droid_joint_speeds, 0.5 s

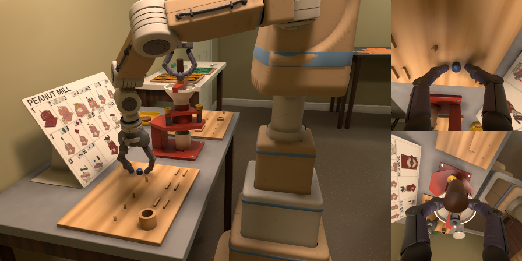R joints 119 -5 -112 88 -65 29 -13, 373 -33 265, -1 2 -100, -96 -29 0, 9, tips 0 -15 130, 0 10 130. L joints 85 21 -125 72 -46 9 -28, 442 224 28, 2 -14 -99, 99 12 0, 31, tips 0 24 146, 0 -24 146. Torso joints 523. Base. Camera 64 969 478, 23 -90 -37, -97 -24 -2

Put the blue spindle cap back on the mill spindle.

[0.00, 0.00, 0.00, 0.00, 0.00, 0.00, 0.00, 0.85, 0.000, -0.027, 0.007, 0.000, 0.037, 0.012, 0.00, 0.00, 0.00, 0.00, 0.00, 0.00, 0.00, 0.86, 0.000, -0.018, 0.001, 0.000, 0.014, 0.000, 0.000, 0.000, 0.000, 0.000]
